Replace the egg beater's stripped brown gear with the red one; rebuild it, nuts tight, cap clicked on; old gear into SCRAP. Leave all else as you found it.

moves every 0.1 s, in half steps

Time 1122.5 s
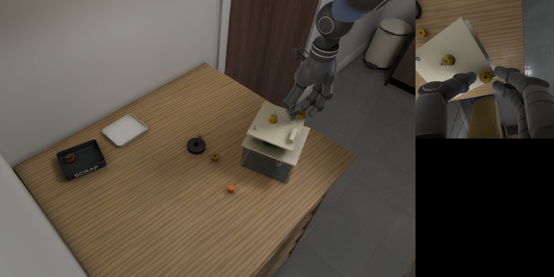C548 R565645406500600500582500557031t500473677i515526678m485526678e663526443

R500498494501406499500e503498500
R502500496501408499500
R504500496500408500500e507498499
R504502496500406500500
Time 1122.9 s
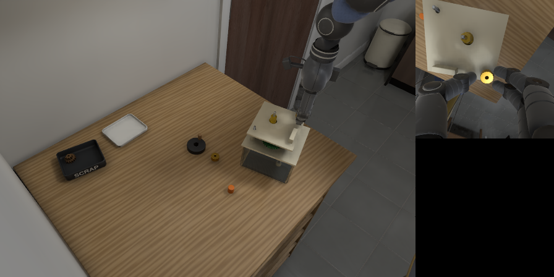C548 R565646406500600500534500594031t500473677i515526678m485526678e663525442

R503500497501406501500e507500499
R503500497500422500500
R500498497500460500500
R500498497500488500500
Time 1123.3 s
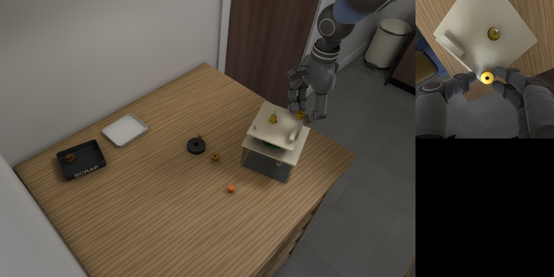C548 R566646406500600500473500596031t500473677i515526678m485526678e663524442

R500498497
hold
Rt500505500i500494500m500495500
R502498496500504500500
R502498496500506500500t500505500i500494500m500495500
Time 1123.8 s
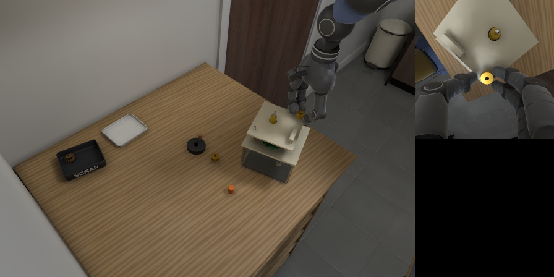C548 R566647406500600499473500596024t500476677i515523679m485523678e663524442

R500496497501506501500t500505500i500494500m500495500
R500496497501510501500t500505500i500499499m500495500
R500498497500518500500t500505500m500494500
R500498497500532500500t500501500i500496499m500498500e500502500
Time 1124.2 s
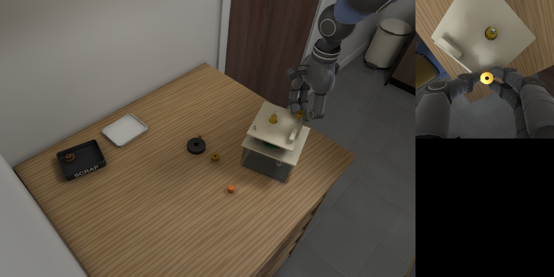C548 R566647406499600500481500598017t500481677i515521678m485519679e664525442

R499498496500560500500t500505498i500491498m500495498
R497498497500584500500t500510496i500488497m500493497
R497498497499594499500t500512495i500488496m500491496e498510507
R497498497500592500500t500513494i500488496m500491496
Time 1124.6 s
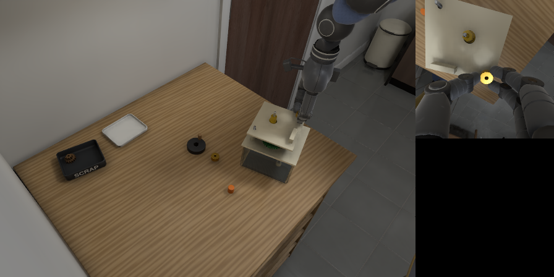C548 R565647406500600500537500593014t500481677i515519678m485517678e663525443

R499496499500594500500t500514494e501510507
R499496499500594500500i500488496
R500496500500596500500e501510507
R500496500500598500500
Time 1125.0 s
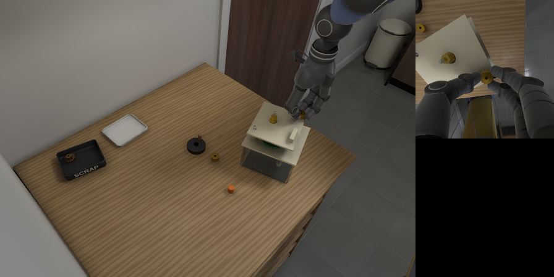C548 R565647406500600500589500546013t500482676i515519678m485516677e662527443

R501496499500598500500e505512509
R501496499499596501500
R501496499499596501500e507510507
R503496500500596500500
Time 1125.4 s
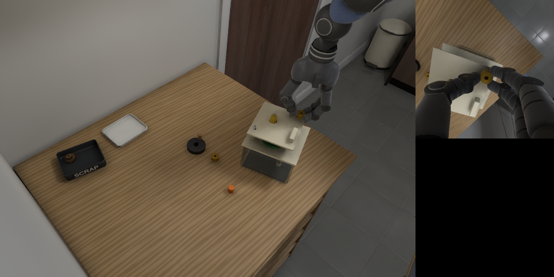C548 R564647407500600500597500474013t500481676i515518678m485516677e662529445

R504496499500598500500e504510507
R504496499500598500500
R506496497500594500500e507514507
R506496497497594500500
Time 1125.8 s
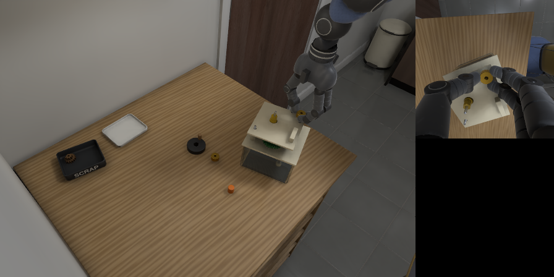C548 R565647407500600501555500416013t500481676i515518678m485516677e662530446

R506496497497594500500e508512506
R506498497500594500500
R504498496500594500500
R504498496500592500500e507512507
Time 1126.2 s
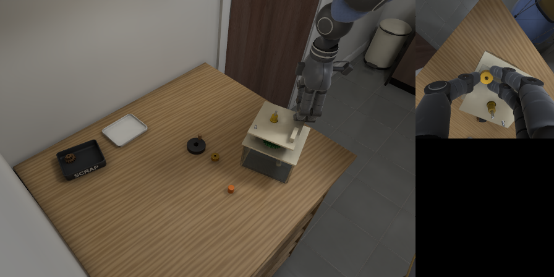C548 R566647407500600500487500401013t500481676i515518678m485516677e664532447

R503498494499592499500
R504496493499594499500e505510506
R504496493500592500500e508510506
R503496492500592500500e507510507
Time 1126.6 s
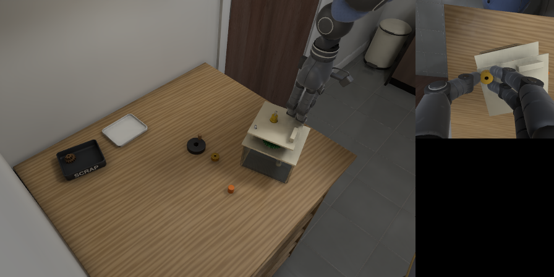C548 R566647407500600500426500433013t500481676i515518678m485516677e664533448

R503498492499592501500e507512507
R502498493500592500500e507512510
R502496493500594500500
R502496493500594500500e503510506
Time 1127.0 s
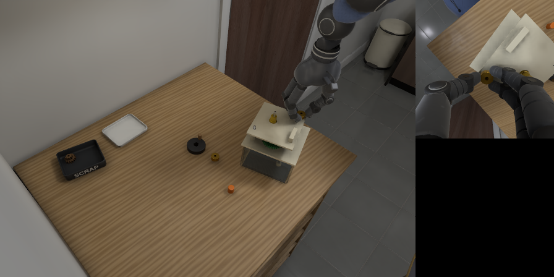C548 R566647407500600500400500497014t500482676i515517678m485519678e664535449

R502496493499594501500
R500496494499566501500i500491496m500488496e506508503
R500496497499528499500
R500498497500494500500i500492497m500486496
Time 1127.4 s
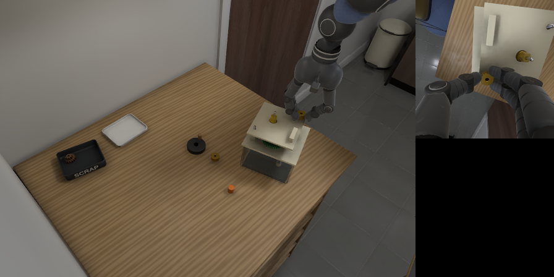C548 R566647406500600500410500543014t500483676i515516678m485521678e663535449

hold
hold
hold
hold
Rt500510496i500494498m500489496
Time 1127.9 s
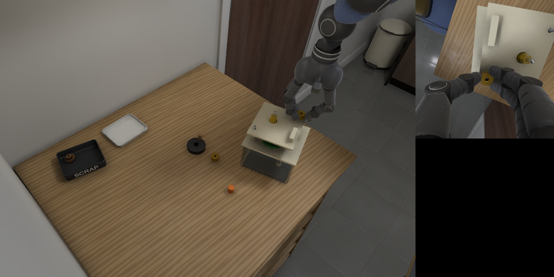C548 R566647406499600500407500538013t500483676i515516678m485521679e664536449

R500498497501500499500t500503499i500498499m500496499
Rt500499500i500501500m500501500
R500494497t500498500i500502500m500502500
R501484499t500497500i500504500m500503500
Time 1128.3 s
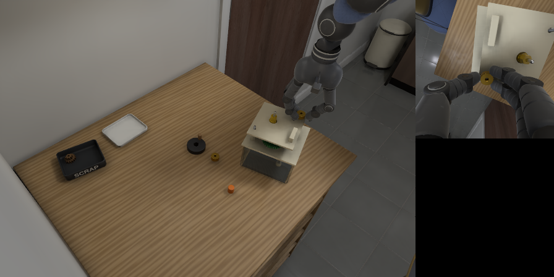C548 R566646406500600500407500538018t500480676i515518678m485523679e663535449

R500468497500498500500t500496500i500504500m500504500
R493444496500478500500t500494500i500507499m500505499
R482426492500452500500m500502499e502460476
R458428487501432499500t500496500i500504500e482428454
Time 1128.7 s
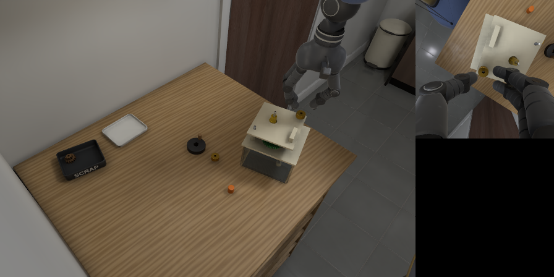C548 R563634406500600500401500514029t500474676i515525678m485526678e664530445

R435444484501418499500m500499500e455430452
R420462485501410499500e436454464
R416480486500406500500e430470472
R420492485501406501500e430478475
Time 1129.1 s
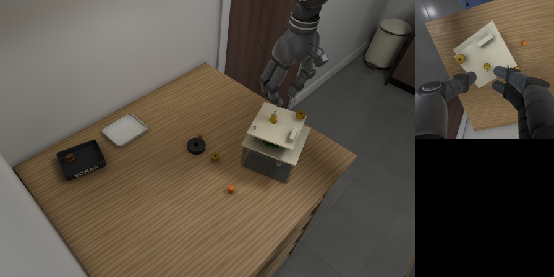C548 R546627403501600500415500448030t500473676i515526678m485526678e650517436

R424494484501406501500e431484477
R428496482501410501500e434500488
R431498485501410501500e437502488
R430498487501408501500e440492477
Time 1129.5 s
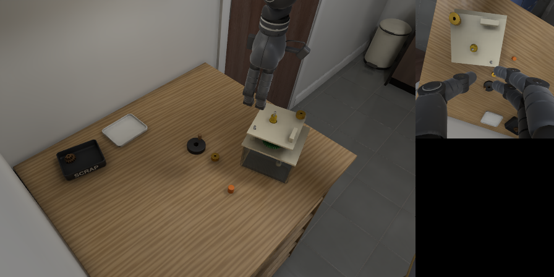C548 R530627400500600500468500405030t500473676i515526678m485526678e635514431

R431498485500408500500e440486468
R433496484500408500500e442484467
R433496484500410503500e444484467
R445504488500420503500e454490472
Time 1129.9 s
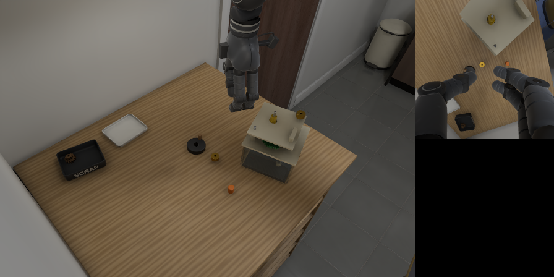C548 R515627397501600499535499406030t500473676i515526678m485526678e621510422

R458514490501432501500
R472534493501430501500
R480552494500418503500e468510495
R487566495500410503500e469512496
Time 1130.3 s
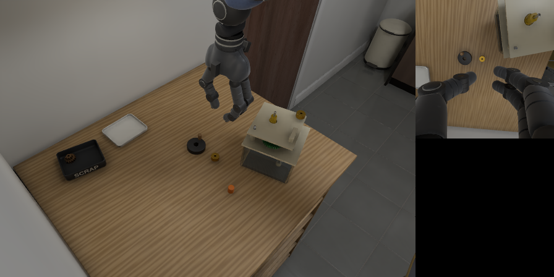C548 R509637397501600499580499441030t500473676i515526678m485526678e613510418

R490572495501406501500e466516496
R493578496501404501500e465518498
R496578496501406501500e465518498
R497582494501404501500e461520496
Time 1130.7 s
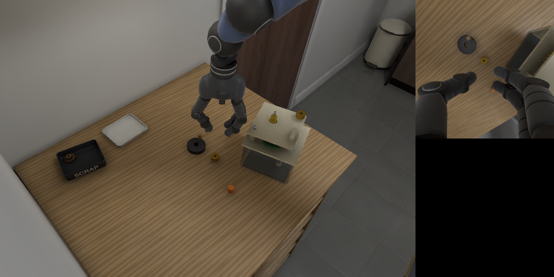C548 R507654396501600500600499509030t500473676i515526678m485526678e605513416

R497588497500404500500e456528500
R497592497499410501500e461558531
R499590499500420503500e472596567
R500570500501444501500e485596569
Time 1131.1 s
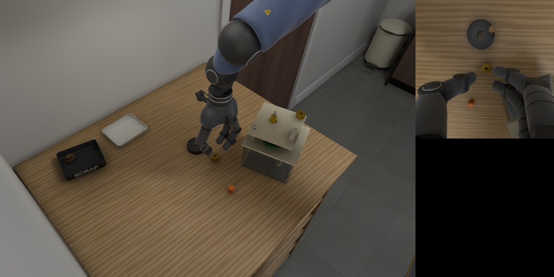C548 R507675396501600500575500566030t500473676i515526678m485526678e597525422

R501544499501470501500e491574549
R500518494501486501500e496540528
hold
hold
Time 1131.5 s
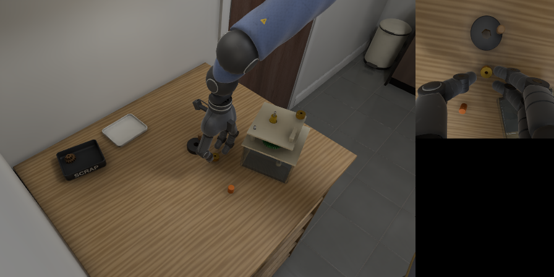C548 R507679396500600500568500574030t500473676i515526678m485526678e596534429

hold
hold
hold
R499508499e495522513
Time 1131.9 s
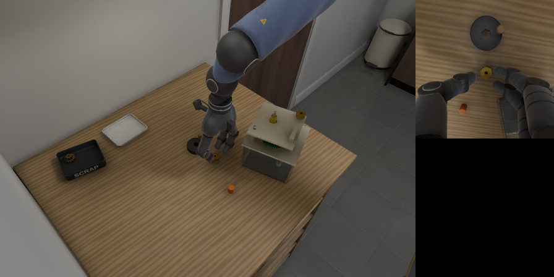C548 R507679396500600500568500573030t500473676i515526678m485526678e596534429

R497518500e494536520
R497522503e492540521
R499518499e495534518
R500510497e497522511
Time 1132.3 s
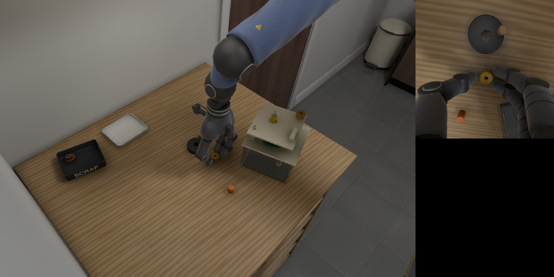C548 R506684397500600500568500573030t500473676i515526678m485526678e595541433

hold
hold
Rt500503500i500496500m500496500
Rt500504500i500495500m500495500
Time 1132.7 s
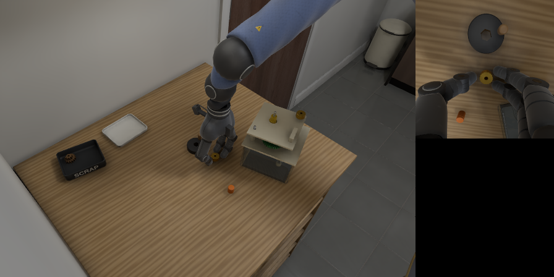C548 R506684397500600500568500573028t500474676i515524678m485524678e595541433

Rt500504500i500495500
Rt500504500i500495500m500495500
Rt500504500i500495500m500495500
Rt500504500i500495500m500495500
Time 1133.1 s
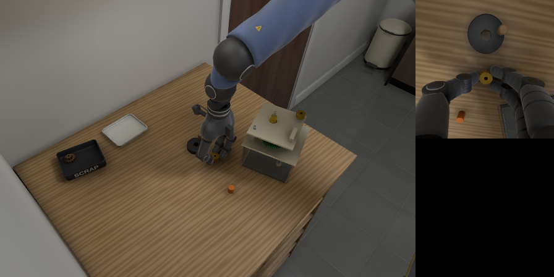C548 R506684397500600500568500573019t500478676i515519678m485519678e595541433

Rt500499500i500495500m500499500
Rt500502499i500498499m500499499
Rt500505498i500497498m500497498
Rt500508497i500497498m500496498
